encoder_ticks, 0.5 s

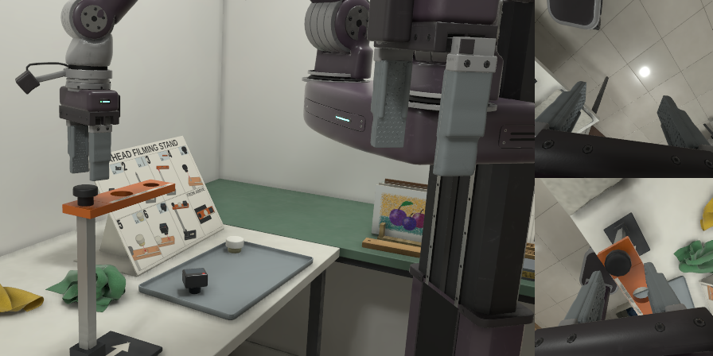R joints -16 36 33 67 1 43 167, 514 -52 1128, 2 1 -100, 49 -87 0, 52. L joints 55 11 11 116 1 42 -56, 251 459 1258, 0 -1 -100, 0 100 -1, 94. Torso joints 946. Base. Camera 492 868 1333, -27 -94 -23, -96 27 4
1861,2456,2426,2807,2056,2537,3945,52,2675,2176,2168,3369,2056,2530,1414,94,946,0,0,2048

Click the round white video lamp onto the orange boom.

2003,2215,2557,3019,2059,2440,3782,61,2674,2183,2157,3374,2056,2529,1416,94,947,0,0,2048
